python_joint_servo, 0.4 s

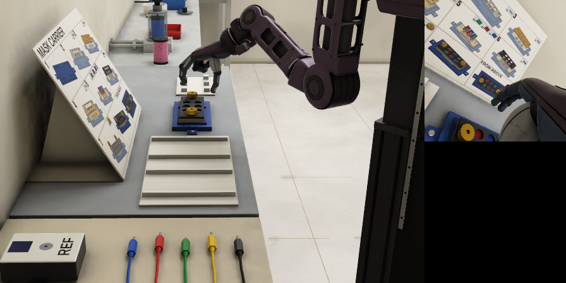R joints 2 -5 105 119 32 -76 -41, 85 -517 107, 10 -18 -98, 47 -85 21, 60, tips 13 3 104, 20 76 106, 5 75 105, -9 33 56, -18 32 50. Torso joints 833. Base. Camera 1046 426 522, -67 -63 -38, -69 73 1
arm.servo_j([0.038, -0.084, 1.825, 2.072, 0.556, -1.328, -0.714])
arm.gripper.move(0.060)
arm.move_thumb(0.013, 0.003, 0.104)
arm.move_index(0.020, 0.076, 0.106)
arm.move_middle(0.005, 0.075, 0.105)
arm.move_ring(-0.009, 0.033, 0.056)
arm.move_little(-0.018, 0.032, 0.050)
torso.move(0.833)
base.move(0.000, 0.000, 0.000)

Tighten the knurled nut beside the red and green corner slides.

arm.servo_j([0.122, -0.174, 2.052, 2.162, 0.902, -1.255, -0.958])
arm.move_thumb(0.013, 0.003, 0.105)
arm.move_index(0.020, 0.075, 0.106)
arm.move_middle(0.005, 0.076, 0.105)
